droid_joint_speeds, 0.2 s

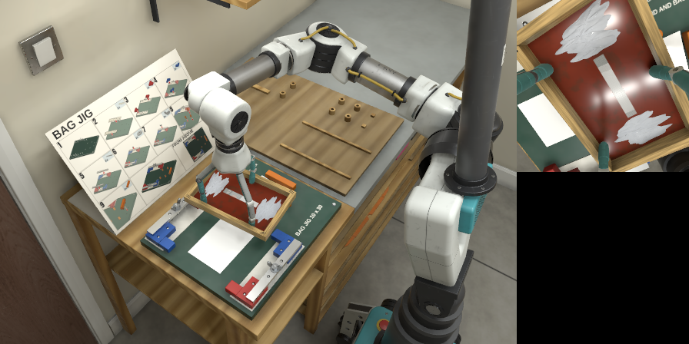R joints 111 10 -87 88 -83 98 48, 507 96 87, 2 -6 -100, -86 -51 2, 137, tips 0 -77 200, 62 36 200, -65 39 200. Torso joints 195. Base. Camera 56 705 1004, 36 -57 -73, -85 -53 -1

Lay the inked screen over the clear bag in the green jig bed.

[0.03, -0.64, -0.02, -0.58, 0.00, -0.01, 0.29, 0.00, 0.000, 0.000, 0.000, 0.010, 0.005, -0.005, 0.000, 0.000, 0.000, 0.000, 0.000, 0.000, 0.00]
